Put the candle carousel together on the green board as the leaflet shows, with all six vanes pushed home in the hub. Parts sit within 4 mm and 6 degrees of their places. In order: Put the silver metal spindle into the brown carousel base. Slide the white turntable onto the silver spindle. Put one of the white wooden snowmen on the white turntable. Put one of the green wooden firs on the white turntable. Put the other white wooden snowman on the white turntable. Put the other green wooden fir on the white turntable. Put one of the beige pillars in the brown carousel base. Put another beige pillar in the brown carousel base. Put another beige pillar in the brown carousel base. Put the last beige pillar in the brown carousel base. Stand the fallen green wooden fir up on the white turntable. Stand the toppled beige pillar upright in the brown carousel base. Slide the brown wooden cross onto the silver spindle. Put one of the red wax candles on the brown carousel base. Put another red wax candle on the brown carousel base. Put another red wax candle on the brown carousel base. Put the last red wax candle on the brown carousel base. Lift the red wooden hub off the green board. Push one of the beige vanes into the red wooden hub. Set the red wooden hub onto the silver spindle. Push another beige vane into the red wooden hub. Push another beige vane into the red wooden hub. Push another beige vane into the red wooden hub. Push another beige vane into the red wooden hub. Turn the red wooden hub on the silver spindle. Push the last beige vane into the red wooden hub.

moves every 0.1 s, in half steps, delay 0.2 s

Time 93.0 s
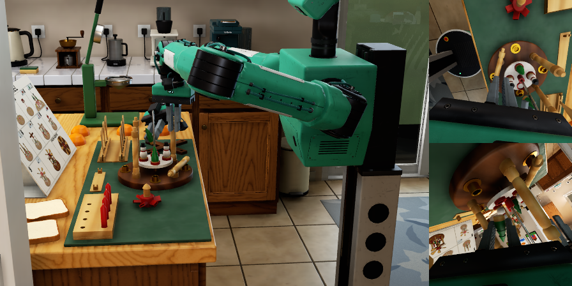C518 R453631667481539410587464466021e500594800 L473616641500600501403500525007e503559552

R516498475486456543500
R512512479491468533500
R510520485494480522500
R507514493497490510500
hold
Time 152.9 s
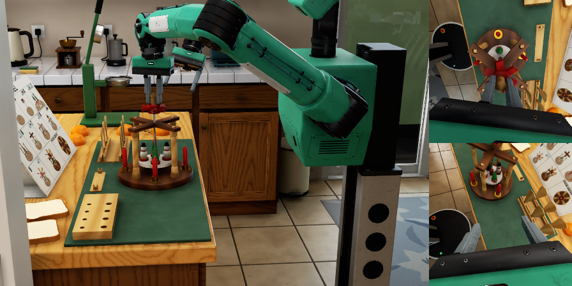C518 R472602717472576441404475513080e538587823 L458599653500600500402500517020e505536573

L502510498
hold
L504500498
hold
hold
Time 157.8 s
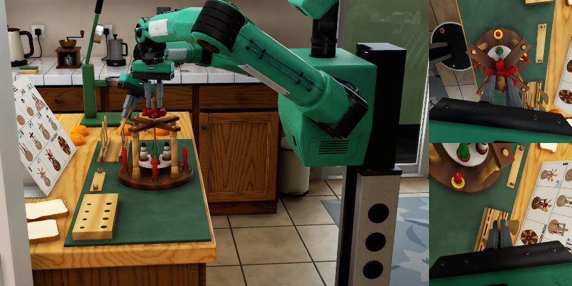C518 R431620689468586460430450449002e492584791 L458602653500600500402500517020e505537573

R525460488470448541500
R527458489468448541500
R529460489468448541500
R531462487470448543500
R534464485470446543500
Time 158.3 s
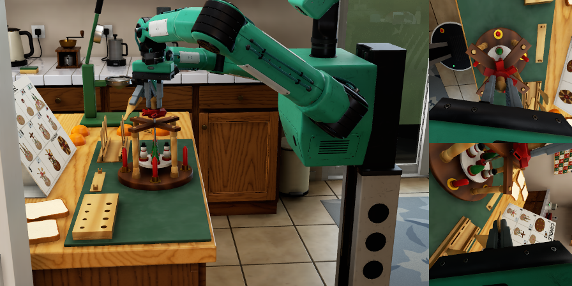C518 R438609687469555422485417447002e506594805 L458602653500600500402500517020e505537573

R540472484470446541500
R548484481470448541500
R555496475472452537500
R557506473475458532500
R539506474486474519500
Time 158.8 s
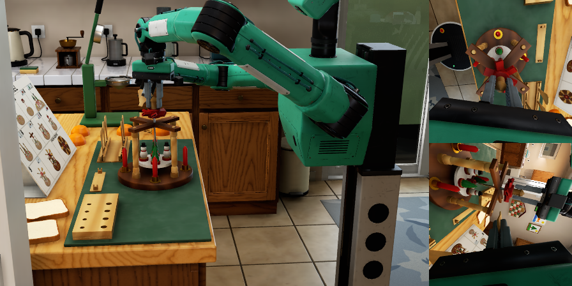C518 R449602683497523403540411478002e509611806 L458602653500600500402500517020e505537573

R516504477495490508500
R506500484
hold
hold
hold
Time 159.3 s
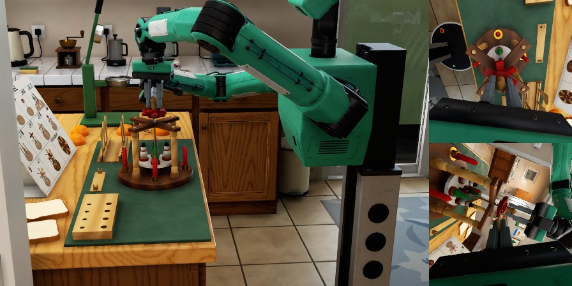C518 R455603678511514402552415493002e508621801 L458602653500600500402500517020e505537573

R502500496
R505500490
R507498489
R509498489
R507500487
R505500486
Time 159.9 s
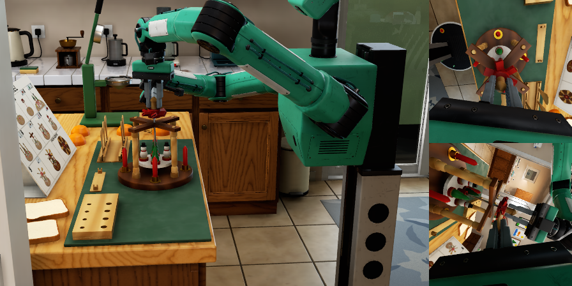C518 R456604677510514402552415493002e507621801 L458602653500600500402500517020e505537573

R503498486
R503500486
R503500486
R503500486
R503500486
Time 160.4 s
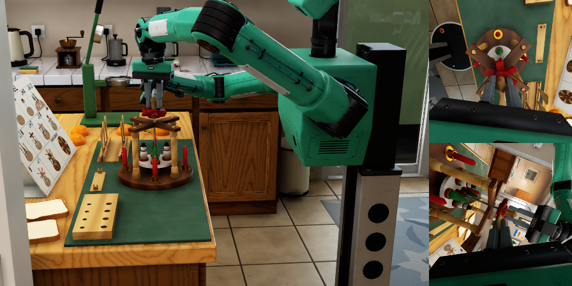C518 R456604674511514402552415493002e506621799 L458602653500600500402500517020e505537573

R503500488
R505498490
hold
R502498496
hold
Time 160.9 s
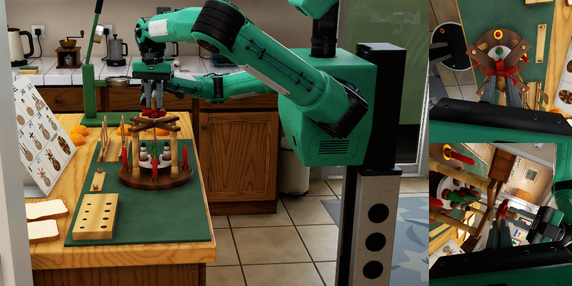C518 R457604672510515402552415493002e504622798 L458602653500600500402500517020e505537573

hold
R502498496500500500517
hold
hold
hold
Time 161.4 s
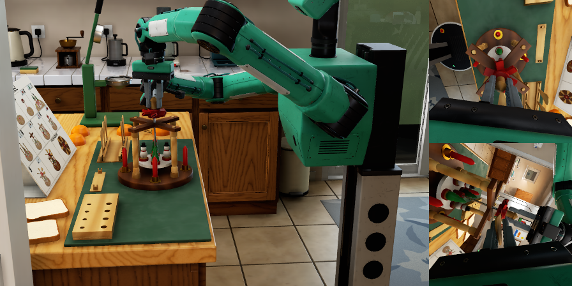C518 R457604671511514402552415493019e504622798 L458602653500600500402500517020e505537573

R500494522
R496490564
R490492579505508494505
R484498561512520485500
R474508536518530476500
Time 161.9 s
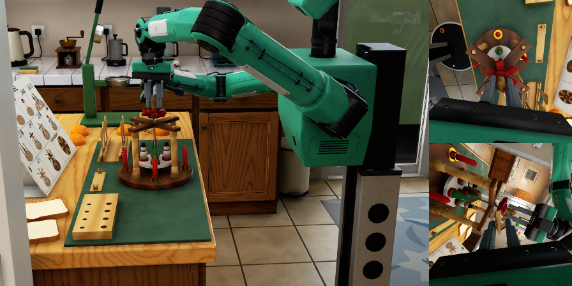C518 R455603680510515402552415492020e508621801 L458602653500600500402500517020e505537573

R468518519525540468500
R464522515528548463500
R464522515528550463500
R462522514528550461500 L502500498500508500500
R463522512528548461500 L502500498500522500500
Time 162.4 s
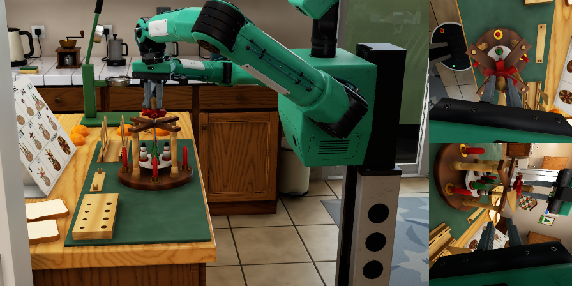C518 R447608689483536408518410461024e514608810 L458602653500600500402500517020e505537573

R459522510528548461500 L502500498500540500500e492510501
R457522506528550461500 L502500498500556500500
R454522501528550459500 L504500500500566500500
R452522497528550459500 L502498498500568500500
R452522495528550461500 L502498498498568500500e486522499
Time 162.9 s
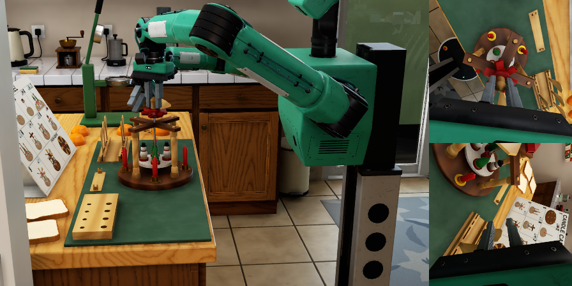C518 R435614692465567434464426444024e507594806 L458602653500600500413500550020e503539572

R454522496530550461500 L502498498500568500500
R458522496530548461500 L504498500500560500500
R458524494528548461500e437462405 L504498498500548500500
R460524494528548461500e441468400 L502498498500530500500e496506502
R462522496528548461500
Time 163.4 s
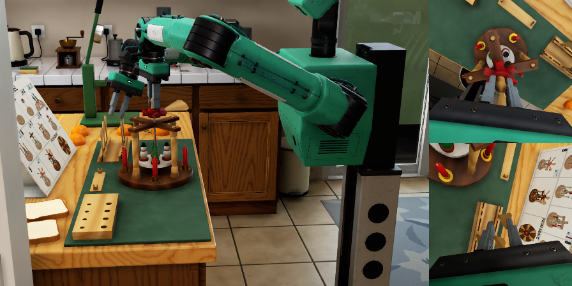C518 R421621691473592471418463457024e489584787 L458602653499600500457500590020e500545570

R468518495525542466500 L504498498500502500500
R476516496521532474500
R488508497512520483500
hold
R502500500502502500500
